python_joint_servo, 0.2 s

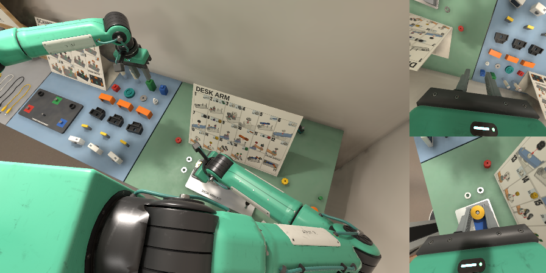R joints 2 55 -53 121 -146 43 -3, 352 -177 107, 27 47 -84, 86 -50 0, 31. L joints 85 21 -97 86 -94 81 -125, 622 47 321, 0 0 -100, 19 98 0, 37. Torso joints 869. Base. Camera 89 -326 968, 41 15 -90, 11 -99 -11
right.servo_j([0.037, 0.958, -0.922, 2.120, -2.541, 0.758, -0.058])
right.gripper.move(0.031)
left.servo_j([1.477, 0.360, -1.691, 1.495, -1.649, 1.413, -2.186])
left.gripper.move(0.037)
torso.move(0.869)
base.move(0.000, 0.000, 0.000)

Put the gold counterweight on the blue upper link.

right.servo_j([0.036, 0.955, -0.924, 2.109, -2.540, 0.749, -0.064])
right.gripper.move(0.000)
left.servo_j([1.477, 0.360, -1.691, 1.494, -1.649, 1.413, -2.187])
